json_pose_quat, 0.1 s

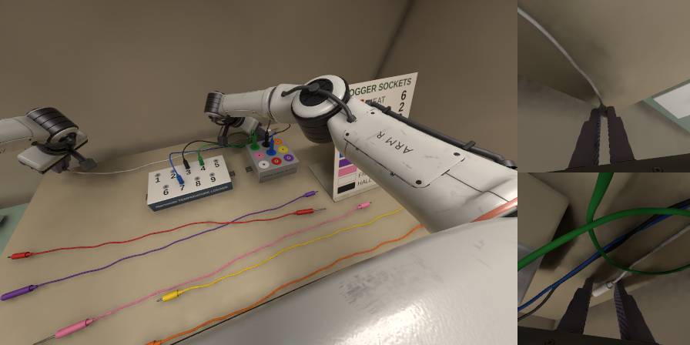R 689 -231 867, 32 -62 -71, 89 46 0, 34. L 700 432 895, 41 58 -71, -82 57 0, 12. Base. Camera 143 -26 1302, 61 -22 -76, -34 -94 0
{"right": {"position": [0.689, -0.231, 0.867], "rotation": [0.324, 0.478, 0.792, -0.198], "gripper": 0.034}, "left": {"position": [0.700, 0.432, 0.895], "rotation": [0.341, -0.427, 0.819, 0.176], "gripper": 0.012}, "base": [0.000, 0.000, 0.000]}

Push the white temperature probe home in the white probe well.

{"right": {"position": [0.690, -0.232, 0.867], "rotation": [0.327, 0.476, 0.793, -0.196]}, "left": {"gripper": 0.000}}
